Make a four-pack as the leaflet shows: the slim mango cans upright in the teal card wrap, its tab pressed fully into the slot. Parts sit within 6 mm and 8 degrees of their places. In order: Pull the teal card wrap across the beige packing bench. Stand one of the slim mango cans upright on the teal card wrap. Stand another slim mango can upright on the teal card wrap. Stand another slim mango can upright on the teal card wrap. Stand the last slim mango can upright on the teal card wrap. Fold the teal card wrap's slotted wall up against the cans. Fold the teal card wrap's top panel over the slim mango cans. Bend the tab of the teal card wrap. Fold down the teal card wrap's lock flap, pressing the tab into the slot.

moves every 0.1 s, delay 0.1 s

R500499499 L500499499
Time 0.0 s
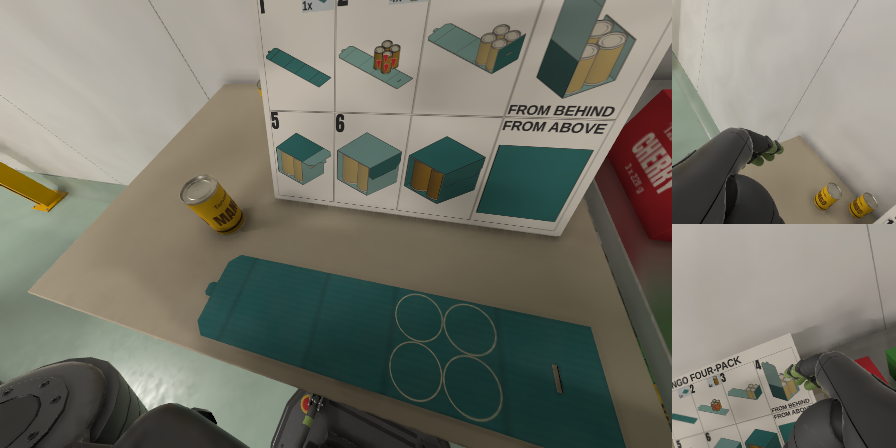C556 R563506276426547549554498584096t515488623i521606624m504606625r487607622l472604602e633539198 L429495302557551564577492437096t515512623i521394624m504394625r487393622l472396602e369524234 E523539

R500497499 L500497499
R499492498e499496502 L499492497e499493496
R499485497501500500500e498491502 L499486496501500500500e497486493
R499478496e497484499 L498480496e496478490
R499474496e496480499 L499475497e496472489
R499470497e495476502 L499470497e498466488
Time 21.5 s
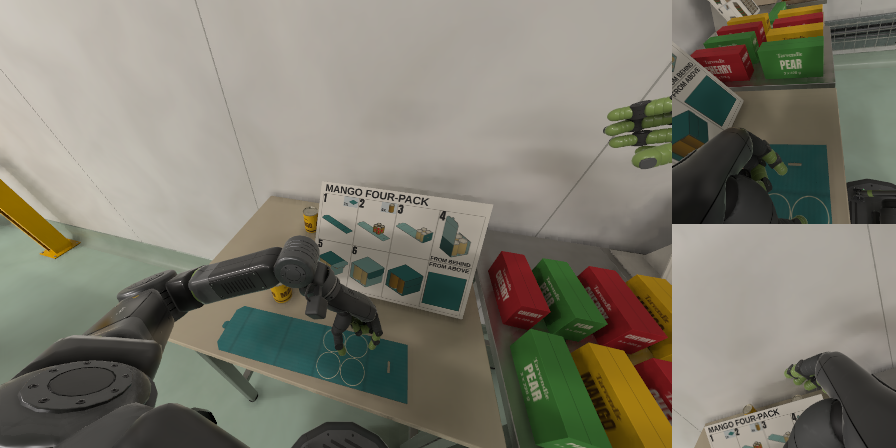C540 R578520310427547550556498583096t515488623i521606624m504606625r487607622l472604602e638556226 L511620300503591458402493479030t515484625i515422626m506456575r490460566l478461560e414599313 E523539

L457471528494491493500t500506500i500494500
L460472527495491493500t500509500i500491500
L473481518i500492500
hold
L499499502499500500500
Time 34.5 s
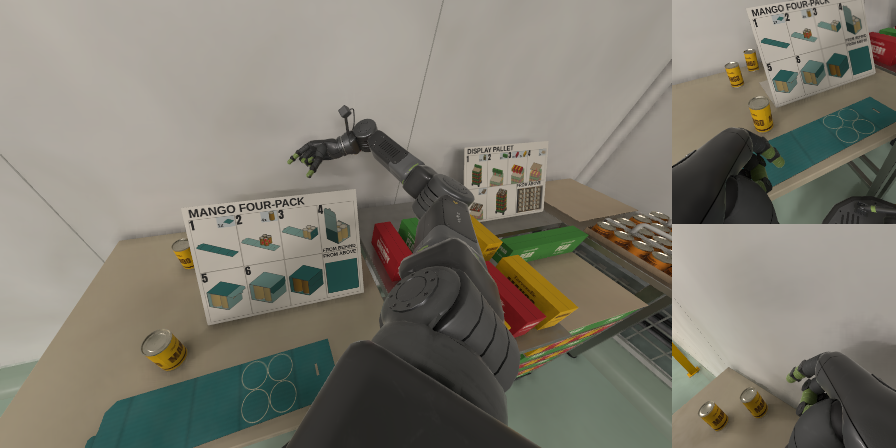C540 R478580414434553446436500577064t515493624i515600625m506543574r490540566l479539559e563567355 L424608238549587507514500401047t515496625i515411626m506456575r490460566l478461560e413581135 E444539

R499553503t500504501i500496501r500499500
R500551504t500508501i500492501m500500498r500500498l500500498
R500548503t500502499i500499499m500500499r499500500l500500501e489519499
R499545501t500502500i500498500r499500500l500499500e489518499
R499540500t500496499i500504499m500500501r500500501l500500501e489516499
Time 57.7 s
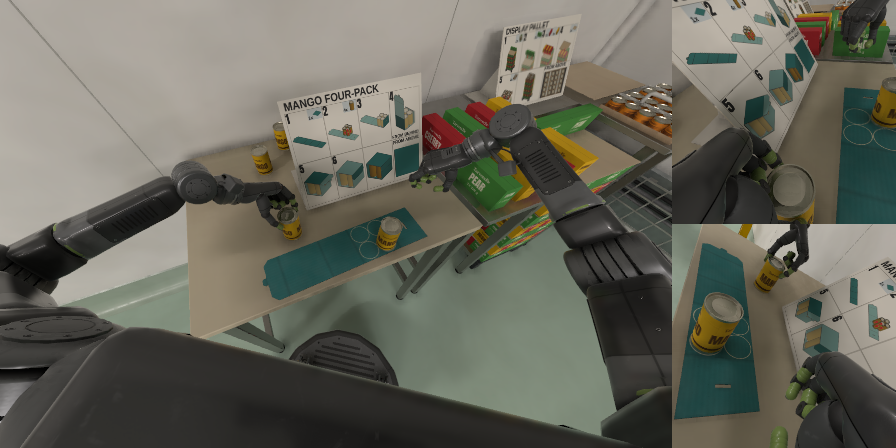C556 R566616359495600500401495516018t517525606i517570608m506544575r490540566l479539560e609580285 L471620340543587474449500414031t515486624i515423625m506456567r490460559l479460554e379579279 E512554

L511483499
L525478499
L542482498t503480497m500499498r499499499l500499498
R501499498 L554491499500499500500
L560495501
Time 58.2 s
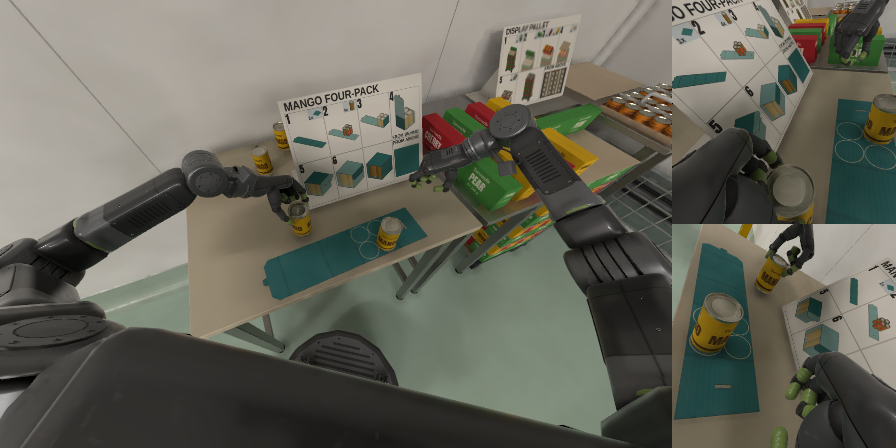C556 R566616359495600500401495516018t517525606i517570608m506544575r490540566l479539560e609580285 L482615340543587474449500414031t514486624i515423625m506456563r490459557l478458551e384583284 E512554

L560497504r500498499
L561498507500499500500
L559499509501498500500
L557499511
L550500510
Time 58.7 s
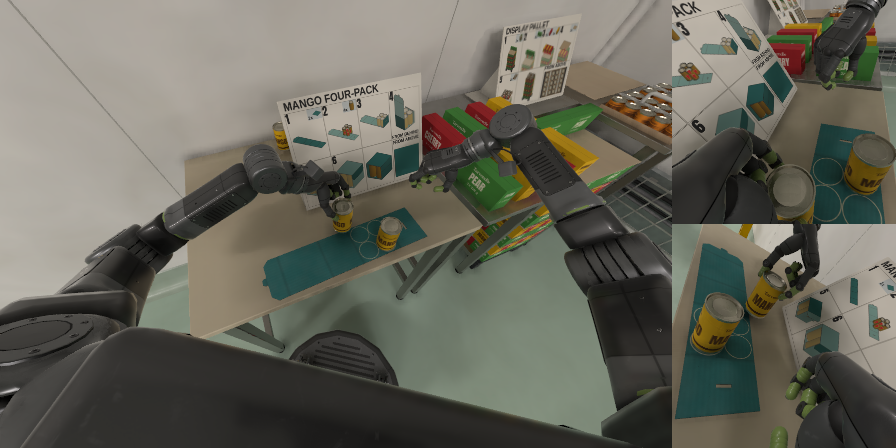C556 R565616359495600500401495516018t517525606i517570608m506544575r490540566l479539560e609580285 L509614343543587475451500413031t515486624i515423625m506455563r490457556l478458551e406597300 E512554

L544501508500499499500
L537502505
L532502503
L523501502
L512500500
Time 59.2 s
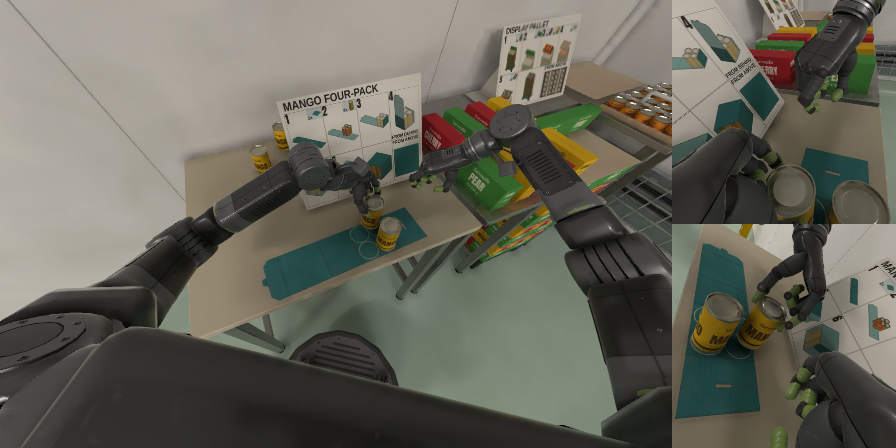C556 R565616359495600500401495516018t517525606i517570608m506544575r490540566l479539560e609580284 L528616347544586475452500413031t515486624i515423625m506455563r490457556l478458551e425602308 E512554

hold
hold
Lt503479497
hold
hold
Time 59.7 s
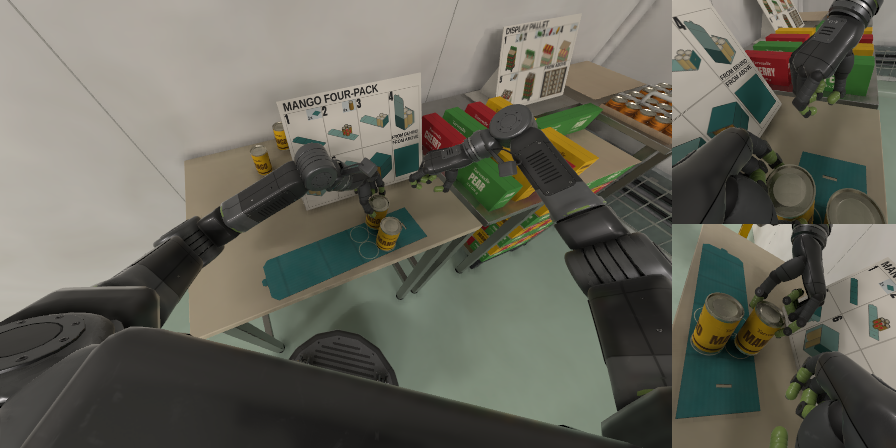C556 R565616359495600500401495516018t517525606i517570608m506544575r490540566l479539560e609580284 L530616347544586476452500412031t515486624i515423625m506455563r490457556l478458551e428602308 E512554

L498499500
hold
L498498500
hold
hold
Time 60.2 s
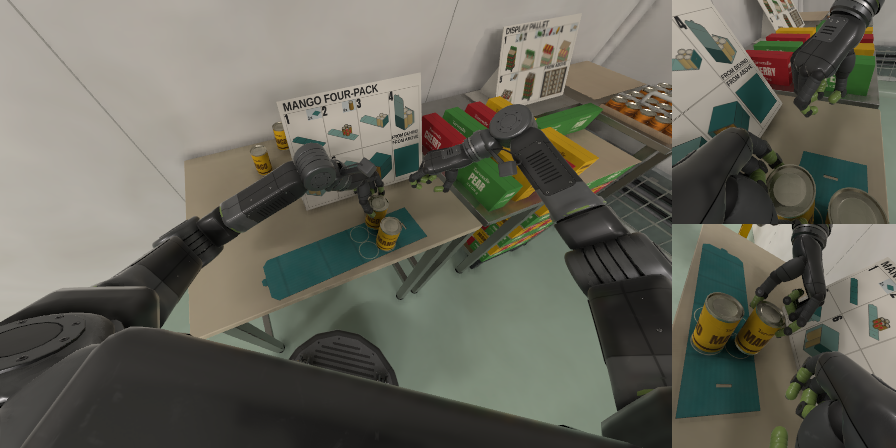C556 R565616359495600500401495516018t517525606i517570608m506544575r490540566l479539560e609580284 L530616347544586476452500412031t515486624i515423625m506455563r490457556l478458551e428602308 E512554

L501501497
L502503494
L504506491
L504505491
L502505493
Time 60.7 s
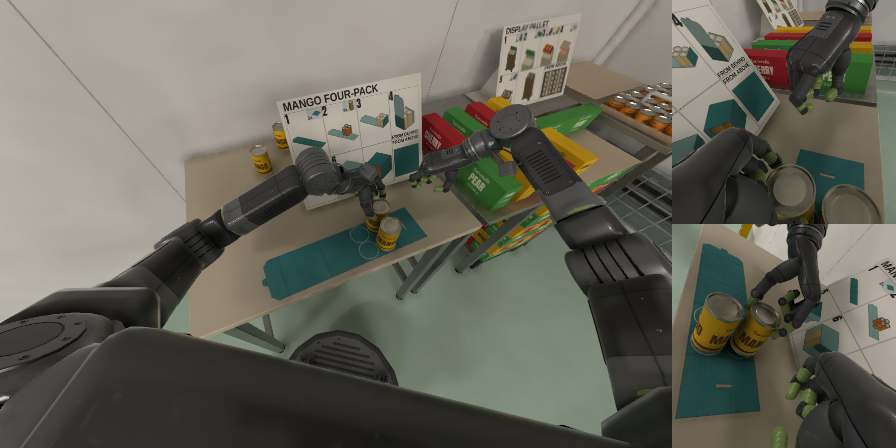C556 R565616359495600500401495516018t517525606i517570608m506544575r490540566l479539560e609580284 L531618345544586476452500412031t515486624i515423625m506455563r490457556l478458551e428604307 E512554

L500504496
hold
L499501499t502484498i501516498
Lt500495500i500505500
Lt500501500i500499500
Lt500501500
Lt500502500i500499500
